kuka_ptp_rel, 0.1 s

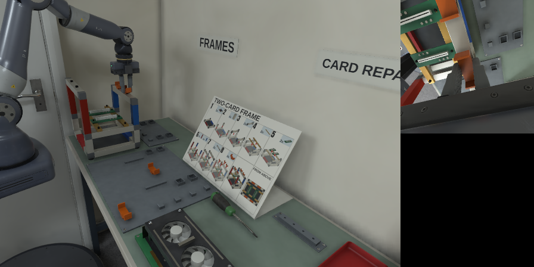R joints -3 30 76 0 73 -75, 531 26 247, 0 0 -100, 98 -20 0, 21. Torso joints 516. Base. Camera -63 -953 547, 68 61 -41, 68 -73 5

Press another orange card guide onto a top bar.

PTP_REL {A1 -0.01, A2 0.14, A3 -0.03, A4 0.00, A5 -0.11, A6 0.01}
GRIP(0.0)
